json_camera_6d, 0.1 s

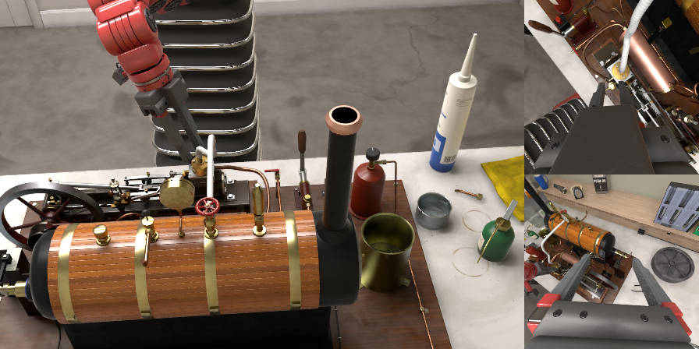R -449 -129 793, 49 87 1, -85 48 -21, 80. L -123 -44 1048, 36 77 53, -48 64 -60, 25. Camera 1782, -3 -70 -72
{"right": {"position": [-0.449, -0.129, 0.793], "rotation": [0.188, -0.099, -0.977, -0.849, 0.484, -0.212], "gripper": 0.080}, "left": {"position": [-0.123, -0.044, 1.048], "rotation": [0.803, 0.039, -0.595, -0.477, 0.640, -0.602], "gripper": 0.025}}

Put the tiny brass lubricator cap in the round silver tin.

{"right": {"position": [-0.449, -0.129, 0.793], "rotation": [0.189, -0.099, -0.977, -0.849, 0.483, -0.213], "gripper": 0.080}, "left": {"position": [-0.122, -0.043, 1.051], "rotation": [0.619, 0.214, -0.756, -0.732, 0.504, -0.457], "gripper": 0.025}}
